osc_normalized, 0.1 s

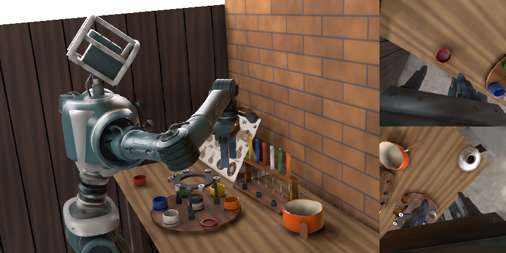R 338 -336 330, -1 0 -100, -64 -77 1, 71. L 219 407 146, -13 -5 -99, 35 -94 0, 74. Base. Camera -188 -1544 803, 31 91 -27, 94 -34 -8

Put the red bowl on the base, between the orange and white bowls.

[0.000, 0.000, 0.000, 0.000, 0.000, 0.000, -0.29, -0.003, -0.001, -0.087, 0.000, 0.000, 0.000, -0.34, 0.000, 0.000, 0.000]
